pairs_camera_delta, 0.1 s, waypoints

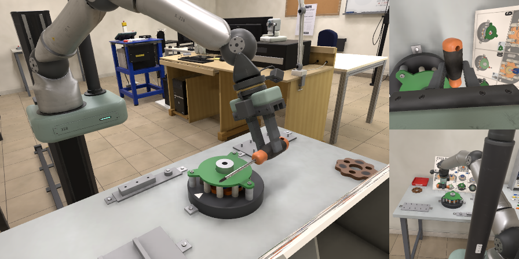R 162 38 568, 31 95 6, 53 -12 -84, 32. Base. Camera 389, -6 -91 -40

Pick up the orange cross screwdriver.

position x=-83 y=-35 z=+69 rotation rx=-0.7 ry=-12.5 rz=-4.8 grip=-32 | base forward=+1 left=+0 turn_left=+0.0
